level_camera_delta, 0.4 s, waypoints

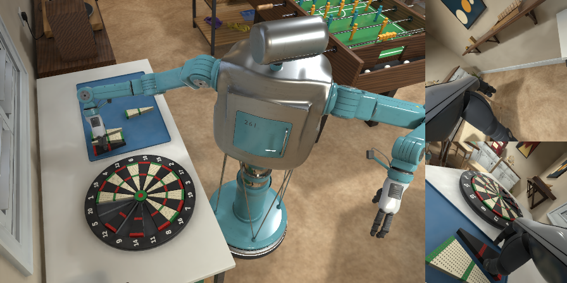R -445 1102 967, 0 100 0, 36 0 -93, 21, tips 15 21 125, 15 73 126, 6 43 74. L 514 878 497, 0 100 0, 31 0 95, 96, tips 15 12 123, 21 -106 124, 4 -106 125. Base. Camera 1149, 2 74 67, 100 -3 0

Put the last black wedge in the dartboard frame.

R502520499500500500499t500500500i500500500m500500500 L500500500
